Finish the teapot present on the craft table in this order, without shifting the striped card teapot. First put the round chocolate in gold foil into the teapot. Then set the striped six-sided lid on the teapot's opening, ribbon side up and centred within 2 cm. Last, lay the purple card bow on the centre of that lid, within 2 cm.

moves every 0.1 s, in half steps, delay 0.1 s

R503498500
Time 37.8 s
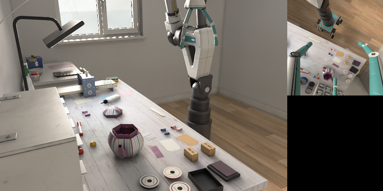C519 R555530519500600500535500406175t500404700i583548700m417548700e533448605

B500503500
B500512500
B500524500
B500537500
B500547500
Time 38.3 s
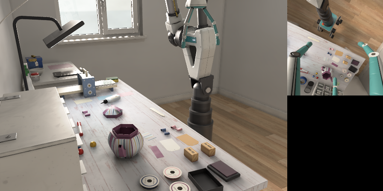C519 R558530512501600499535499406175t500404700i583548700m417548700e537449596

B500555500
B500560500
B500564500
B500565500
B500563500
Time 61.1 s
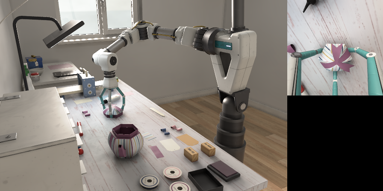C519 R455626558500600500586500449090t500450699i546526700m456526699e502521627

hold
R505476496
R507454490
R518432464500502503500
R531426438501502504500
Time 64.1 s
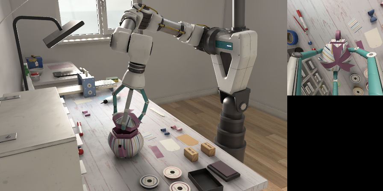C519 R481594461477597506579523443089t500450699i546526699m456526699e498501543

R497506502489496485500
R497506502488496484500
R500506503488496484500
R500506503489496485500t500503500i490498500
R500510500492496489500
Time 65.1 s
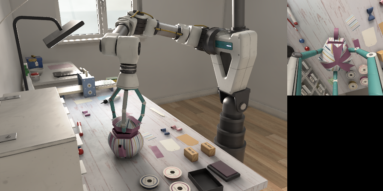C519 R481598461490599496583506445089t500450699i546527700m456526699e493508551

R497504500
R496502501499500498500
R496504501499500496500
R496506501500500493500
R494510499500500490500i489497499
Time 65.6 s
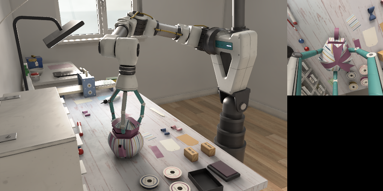C519 R480599461491600496583505445089t500450699i546527700m456526699e493509551

R494512499499500488500
R496516501499500486500i490496499
R496516501498500484500i491496500
R497516500498500484500
R497514500498500487500i492495500
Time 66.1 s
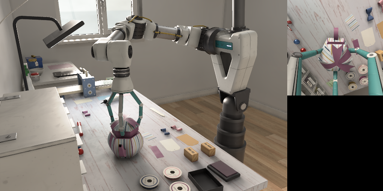C519 R479602461502600496583496444089t500450699i545528699m457526699e491515552

Ri490495500
R502502499499500496500i490495499
Ri491495499
hold
Ri492496499
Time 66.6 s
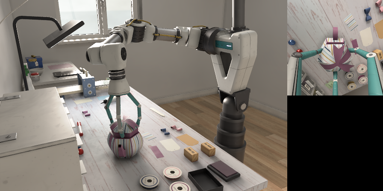C519 R479604461507600495583492444088t500450699i545527699m458526699e491517552

hold
Rt500502500i496498500m504499500
Rt500499500i500500501m500500501
Ri501500500m499500500
Rt500498500i501501500m499501500
Rt500497500i501501499m498501499
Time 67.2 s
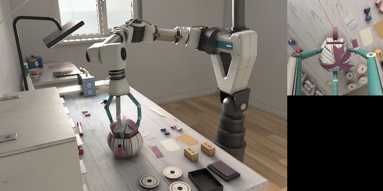C519 R479604461507600495583492444091t500449699i547527700m456526699e491517551

Rt500496500i502501500m497502500
Rt500490500i507504500m492504500
Rt500487500i507504500m491504500
Rt500488500i505502500m493503500
Rt500492500
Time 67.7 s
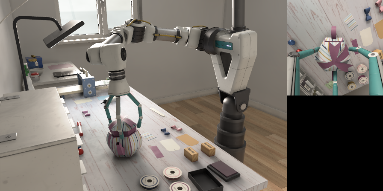C519 R479604461507600495583492444113t500435699i553531699m447531699e491517552

Rt500501500
Rt500504500
R502482499t500505500
R503452498502500503500
R503428498506500508500
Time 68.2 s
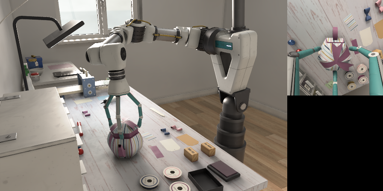C519 R479602461507600495583492444112t500437699i554531700m446531699e491516552

R508418497509500513500
R508432497509500513500
R506456498
hold
hold
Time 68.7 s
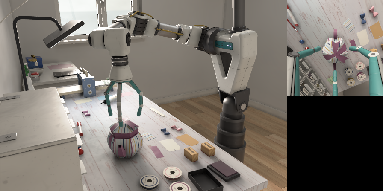C519 R479590461500600500583500444112t500437699i554531700m446531699e493508549

hold
R502498499
R500498503t500504500i498499500m503498500
R488498524500496500500t500509500i493496500m508495500e496494518
R471496551500492500500t500513500i490494500m511493500e489494543
R452494580500486500500t500513500i490494500m511494500e484498569
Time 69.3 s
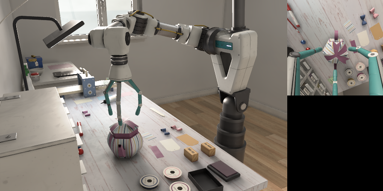C519 R477590464500600500584500446095t500447699i548527700m453527699e493506552

R440494601500484500500t500512500i490494500m511494500
R431498612500482500500t500512500i489494500m510494500
R432504617500480500500t500512500i489494500m510494500
R429516616501480502500t500510500i489494500m509494500
R432528614503480500500t500505500i496498500m504498500
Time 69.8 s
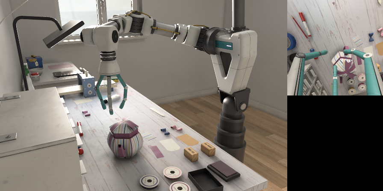C519 R463590486500600499590500457058t500466699i531518700m469518699e490508572

R433542611503480500500t500502500i496498500m504498500
R436552609502480499500t500504499i495497499m505497499
R440564604500480500500t500501500i498499500m501499500
R442570600500480500500t500503500i496498499m503498500
R442572600501480502500t500498501i501501501m499501501e501540559
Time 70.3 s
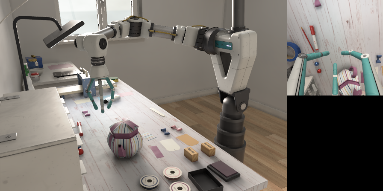C519 R449602508501600500595499470048t500470699i526515699m474515699e488515588

R439568599501480502500
R437560603501480502500
R436550609501480502500
R434540613500480500500
R431530615500480500500
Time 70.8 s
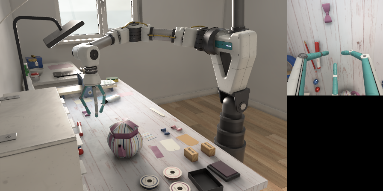C519 R436614530500600500599500484050t500468700i527516700m473516700e489522599

R431520615500482500500
R432510614501486502500
R442504600
R453502581
R471500551
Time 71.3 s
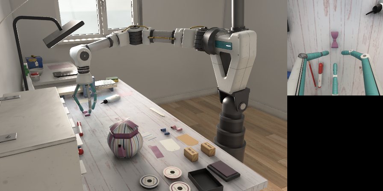C519 R422617552501600500600499493050t500468700i527516700m473516700e491527606

hold
hold
hold
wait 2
R504518502t500501500i498499500m501499500
R505540504498500501500t500505499i493496498m506496498
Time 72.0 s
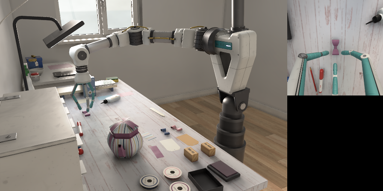C519 R420617555500600500600500493050t500468700i527516700m473516700e491527607

R504554505t500503500i497498500m502499500e498526497
R504550505t500503499i497498499m503498499
R503532500t500504499i495497499m505497499
Rt500501500i501500500m500500501
Rt500499501m498501501
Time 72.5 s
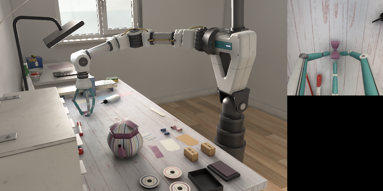C519 R420627556500600500600500493035t500474698i520512698m480512698e491531607

hold
hold
hold
Rt500505500i496498500m504498500
hold
Rt500505500m504498500
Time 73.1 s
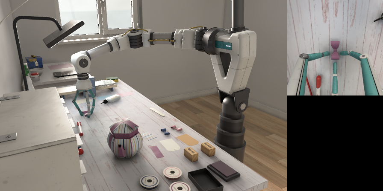C519 R421627556500600500600500493037t500475700i522512699m478512699e491531607

Rt500505500i496498500m504498500
Rt500505500i496498500m504498500
Rt500505500m504498500
Rt500505500i496498500m504498500
Rt500505500m504497500
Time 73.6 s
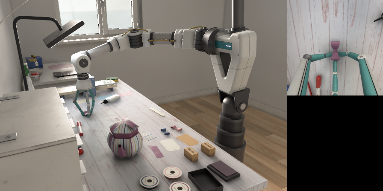C519 R421627556500600500600500493025t500482700i517510699m484510699e491531607

Rt500499500i501500500m504497500
Rt500503499i497498499m502498499
Rt500506498i494496498m505497498
Rt500506498m503498498
Rm504498498
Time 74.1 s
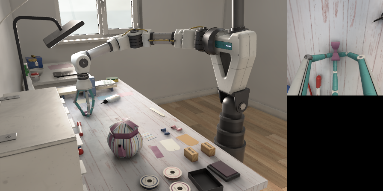C519 R421627556500600500600500493020t500485699i516510699m487508699e491531607

Rt500504499
hold
hold
R506474495
R515452489
R536438468
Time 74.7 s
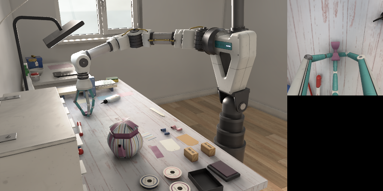C519 R421625555500600500600500493020t500485699i516510699m487508699e491529607

R563440444
R588456423
R602472408
R607478399
R604476394e492474469
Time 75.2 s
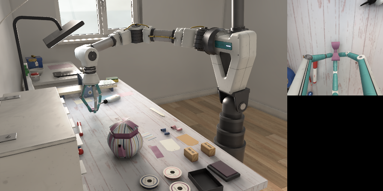C519 R435617543499600500600501493019t500485699i515510699m487508699e492524609

R597464392e489472458
R587450389
R577436389i495495498m503499500
R565426388
R557418389
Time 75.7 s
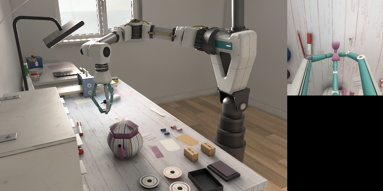C519 R454607518499600500600501493019t500485699i515509699m487508699e490516598

R553414389
R552414388
R554418384e498462405
R556430380e500464396
R557442374
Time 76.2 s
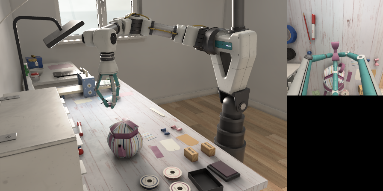C519 R464590495500600500600500493019t500485699i515509699m488508699e489508580

R559460370i494495498m502497499
R561474366
R562486365
R561496366
R554514384
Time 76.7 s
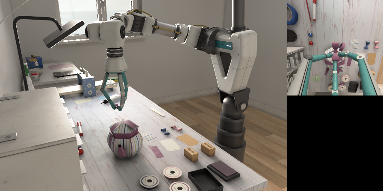C519 R475585471500600500600500493018t500485699i515508699m487507699e491506561

R543534409500500500500
R527544443
R514542472
R506526491
hold
